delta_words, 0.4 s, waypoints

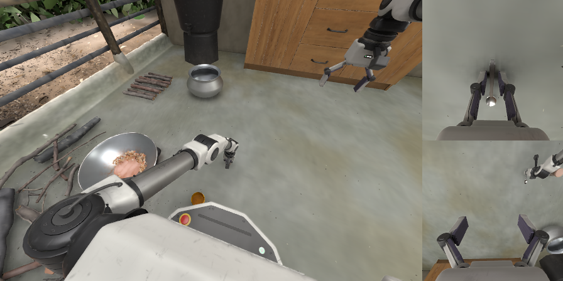R 436 277 438, 0 100 0, -95 0 32, 96. L 117 886 479, 1 100 3, -96 0 27, 24. Camera 902, 0 80 60, 100 0 0

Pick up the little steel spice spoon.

R down 1 away 1 L down 3 away 1 tipaway 0 close 10
